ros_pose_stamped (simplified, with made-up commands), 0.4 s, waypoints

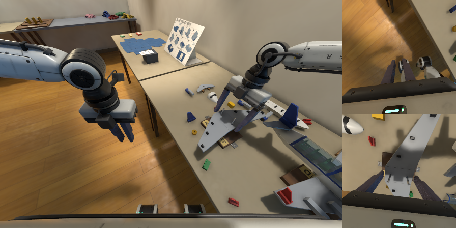R 457 -241 93, -9 16 -98, -88 -47 0, 110. L 356 161 109, 0 0 -100, -2 -100 0, 25. Base. Head 0 49. Camera 148 0 476, 66 0 -75, 0 -100 0
right_pose: {position: {x: 0.4574, y: -0.2409, z: 0.0930}, orientation: {x: -0.854, y: 0.512, z: 0.077, w: 0.046}}
right_gripper: {position: 0.1096}
left_pose: {position: {x: 0.3561, y: 0.1608, z: 0.1092}, orientation: {x: 1.000, y: -0.008, z: -0.001, w: 0.002}}
left_gripper: {position: 0.0251}
base: {forward: 0.0000, left: 0.0000, turn_left: 0.000}
head: {pan: -0.001, tilt: 0.851}

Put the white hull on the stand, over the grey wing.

right_pose: {position: {x: 0.4577, y: -0.2408, z: 0.1689}, orientation: {x: -0.854, y: 0.513, z: 0.075, w: 0.048}}
left_pose: {position: {x: 0.3560, y: 0.1609, z: 0.1093}, orientation: {x: 1.000, y: -0.009, z: 0.000, w: 0.002}}
head: {pan: -0.002, tilt: 0.851}
